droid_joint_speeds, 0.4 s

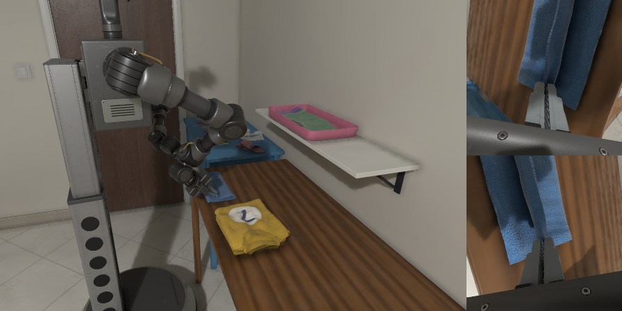R joints 65 -5 -147 106 -41 -85 103, 377 -54 45, 71 22 -67, 70 -4 72, 3. L joints 38 38 -122 110 56 -51 -31, 390 174 47, 69 -25 -68, -69 5 -72, 3. Torso joints 863. Base. Camera 19 -1168 699, 35 86 -38, 93 -37 1

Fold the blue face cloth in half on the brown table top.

[-0.07, 0.00, 0.00, -0.02, 0.00, -0.06, -0.02, 0.97, -0.04, -0.01, 0.01, -0.04, 0.01, 0.03, 0.03, 0.97, 0.000, 0.000, 0.000, 0.000]
